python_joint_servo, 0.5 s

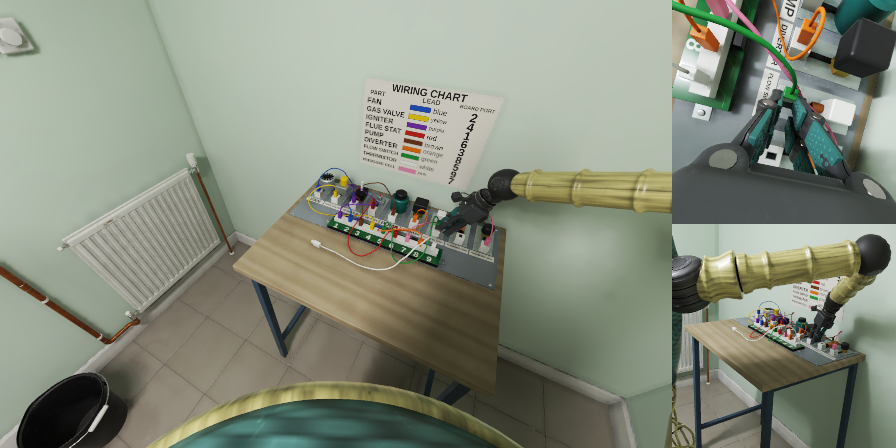R joints 115 56 41 97 -57 -41 -47, 786 -356 53, 19 40 -90, 90 -43 0, 15. Torso joints 682. Base. Camera 133 2 684, 72 2 -69, 3 -100 0
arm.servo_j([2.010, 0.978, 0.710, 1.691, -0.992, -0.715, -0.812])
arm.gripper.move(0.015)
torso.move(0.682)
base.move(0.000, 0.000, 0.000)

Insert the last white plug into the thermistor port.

arm.servo_j([2.029, 0.986, 0.704, 1.699, -0.994, -0.724, -0.803])
arm.gripper.move(0.026)
